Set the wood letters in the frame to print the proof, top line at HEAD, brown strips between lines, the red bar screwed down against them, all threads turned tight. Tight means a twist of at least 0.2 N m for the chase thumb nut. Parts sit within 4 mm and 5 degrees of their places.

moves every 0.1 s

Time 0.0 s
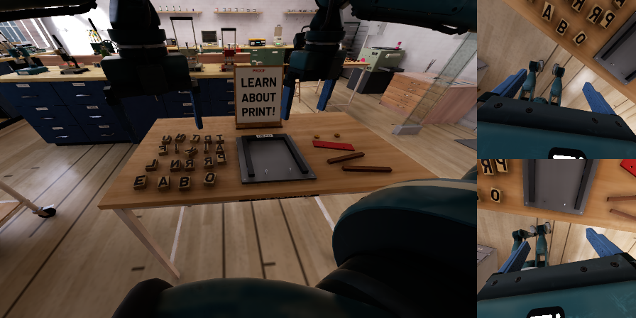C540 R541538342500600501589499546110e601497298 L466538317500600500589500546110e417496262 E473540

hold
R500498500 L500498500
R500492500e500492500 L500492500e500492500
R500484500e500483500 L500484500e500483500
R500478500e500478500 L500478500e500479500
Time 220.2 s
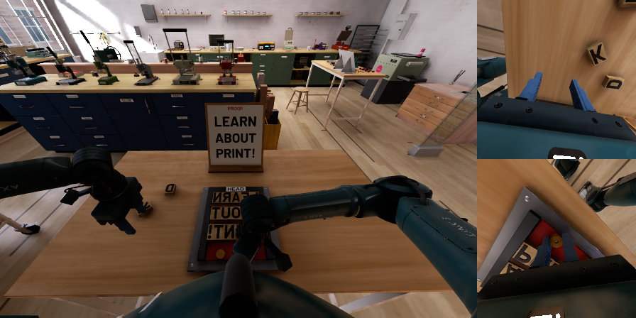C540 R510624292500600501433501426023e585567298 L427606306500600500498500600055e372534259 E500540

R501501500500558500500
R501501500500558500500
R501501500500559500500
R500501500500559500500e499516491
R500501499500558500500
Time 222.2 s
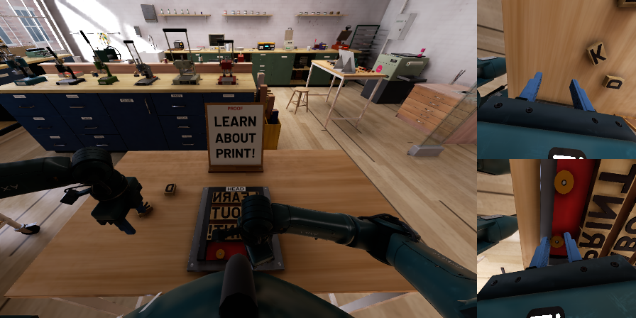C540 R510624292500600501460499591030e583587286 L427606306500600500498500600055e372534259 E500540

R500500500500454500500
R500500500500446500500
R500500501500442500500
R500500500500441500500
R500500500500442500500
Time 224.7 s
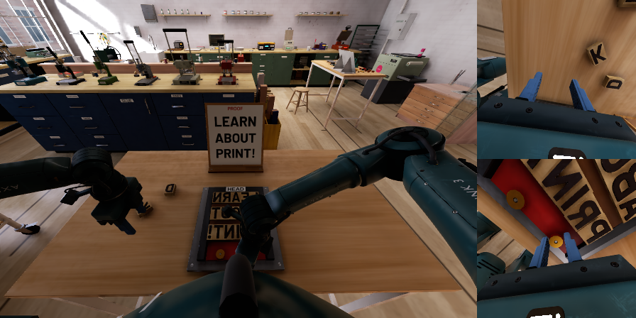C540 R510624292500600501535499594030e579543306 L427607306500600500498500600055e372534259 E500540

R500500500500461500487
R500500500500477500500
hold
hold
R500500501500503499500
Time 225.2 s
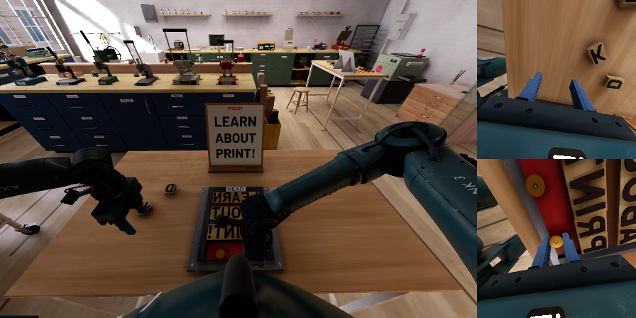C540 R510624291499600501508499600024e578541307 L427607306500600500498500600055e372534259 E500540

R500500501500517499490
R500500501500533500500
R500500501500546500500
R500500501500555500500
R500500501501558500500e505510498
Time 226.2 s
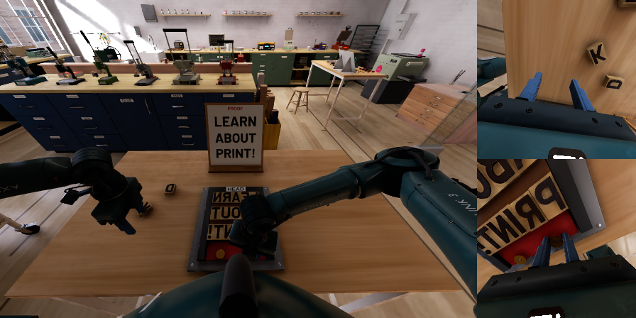C540 R510624291500600501592500461024e582553304 L427607306500600500498500600055e372534259 E500540

R501500501501558500500
R501500501500558500500
R501500501500559500500
R501500501500559500500e503513495
R501500500500559500500
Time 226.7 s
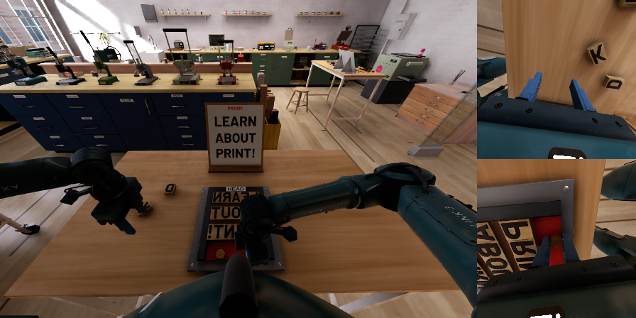C540 R510624292500600501505501400024e584561301 L427606306500600500498500600055e372534259 E500540

R501500500500559500500
R501500500500558500500
R501500500500558500500
R501500500500559500500
R501500500500559500500
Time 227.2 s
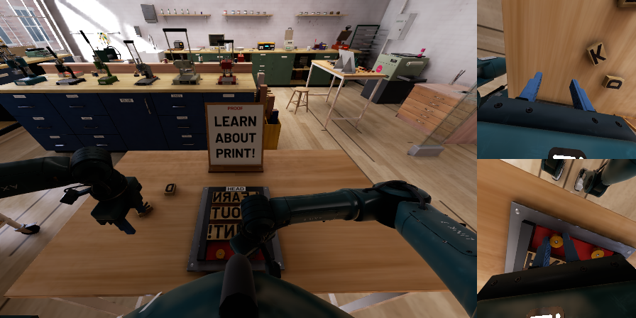C540 R510624292500600501412500452024e585570297 L427606306500600500498500600055e372534259 E500540

R501500500500558500500
R501500500500558500500
R500500499500559500500
R500501499500559500500e498516490
R500501499500558500500
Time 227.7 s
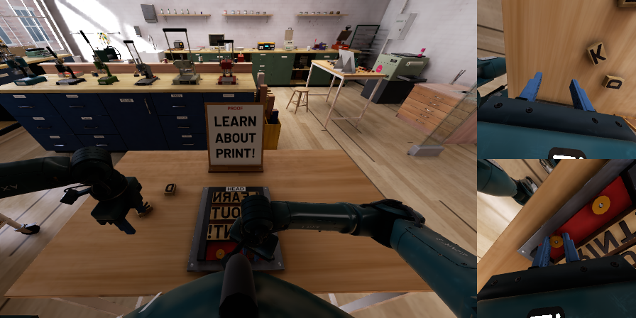C540 R510624292500600501413499549024e585580291 L427606306500600500498500600055e372534259 E500540

R500501499500557500500
R500501499500550500500
R500500499500540500500
R500500500500523500500
hold
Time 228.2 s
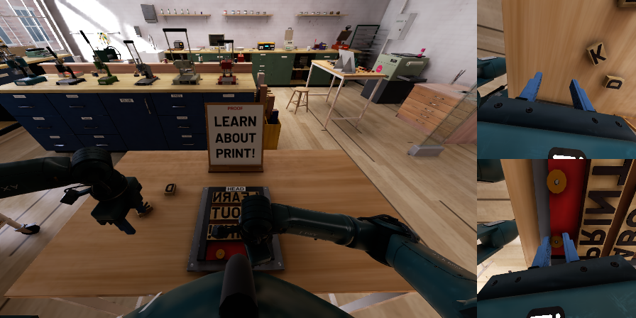C540 R510624292500600501476499597024e583588286 L427606306500600500498500600055e372534259 E500540

hold
R500500500500500500510
R500500500500500500505
R500500500500497501500
R500500500500483500500
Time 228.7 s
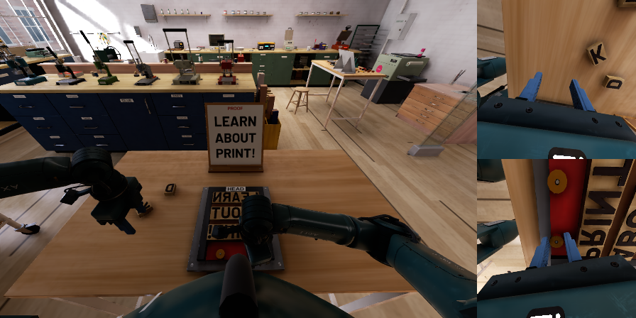C540 R510624292500600501471499596029e583588286 L427606306500600500498500600055e372534259 E500540

R500500500500467500500
R500500500500454500500
R500500500500446500500
R500500500500443500500
R500500500500442500500
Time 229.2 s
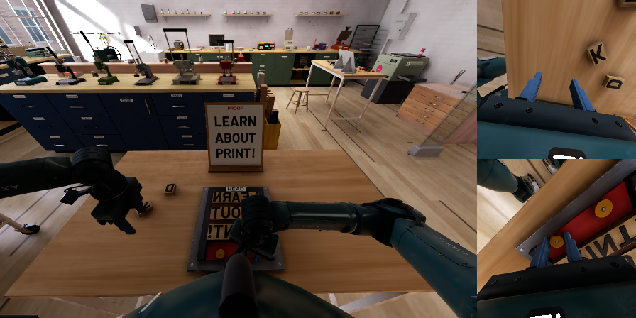C540 R510624292500600501405499532029e585579291 L427606306500600500498500600055e372534259 E500540

R500500500500441500500
R500500500500441500500
R500500500500442500500
R500500500500442500500
R500500500500442500500e499480510
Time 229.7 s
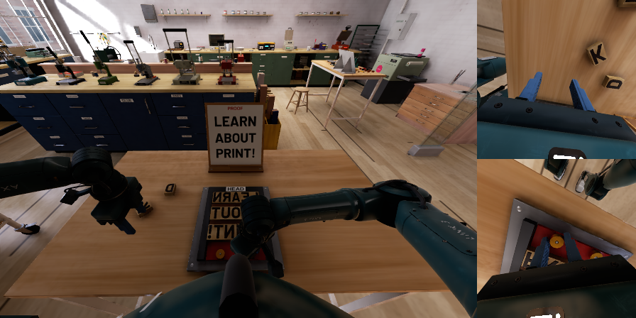C540 R510624292500600501430501429029e585570297 L427606306500600500498500600055e372534259 E500540

R500500500500441500500
R500500500500441500500
R500500500500442500500
R500499500500442500500
R500499500500441500500
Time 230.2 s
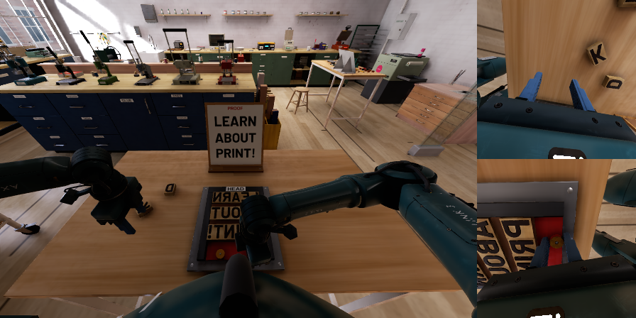C540 R510624292499600501534501406029e584560301 L427606306500600500498500600055e372534259 E500540

R500500500500441500500
R500500500500442499500
R500500500500442499500
R500500501500442500500
R500500500500442500500
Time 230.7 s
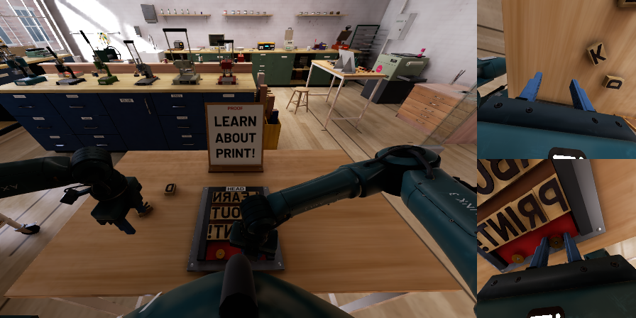C540 R510624292500600501599500489029e582552304 L427606306500600500498500600055e372534259 E500540

R500500500500441500500e494484504
R500500500500441500500
R500500500500442500500
R500500500500442499500
R500500500500443499500
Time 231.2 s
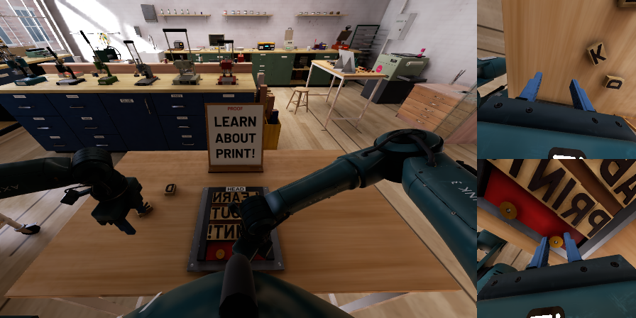C540 R510625292500600501553499584029e579544306 L427607306500600500498500600055e372534259 E500540

R500500500500450500500
R500499500500460500487
R500500500500477500500
R500500500500492500500
R500500501
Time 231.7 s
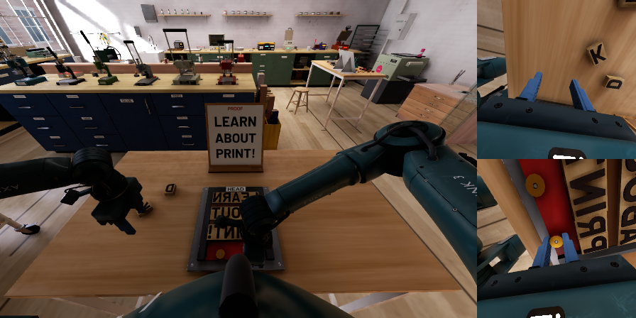C540 R510624292500600501507499600023e578540307 L427607306500600500498500600055e372534259 E500540

R500500501500503500500
R500500501500517500492
R500500501500533500500
R500500501500546500500
R500500501500555500500e505511498
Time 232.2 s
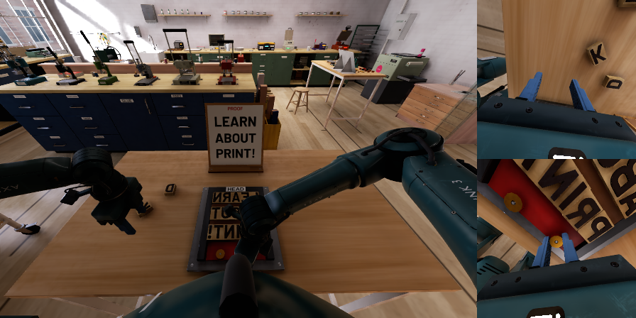C540 R510624291500600501559499581023e579543306 L427607306500600500498500600055e372534259 E500540

R500500501500558500500
R500500501500559500500
R500500501500559500500
R500500501500559501500
R500500501500559501500
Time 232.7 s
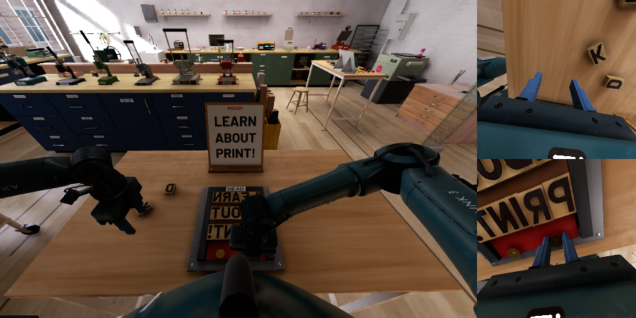C540 R510624291500600501598500482023e582551305 L427606306500600500498500600055e372534259 E500540

R501500501500558500500e505512496
R501500501500558500500
R501500501500559500500
R501500501500559500500
R501500501500559500500
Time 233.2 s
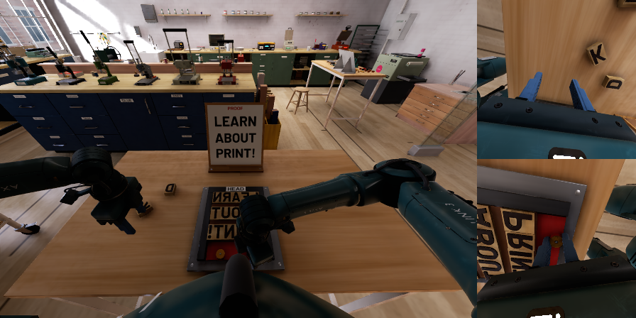C540 R510624292500600501538501407023e584559302 L427606306500600500498500600055e372534259 E500540

R501500501500559500500
R501500500500559500500
R501500500500558500500
R501500500500558500500
R501501500500559500500
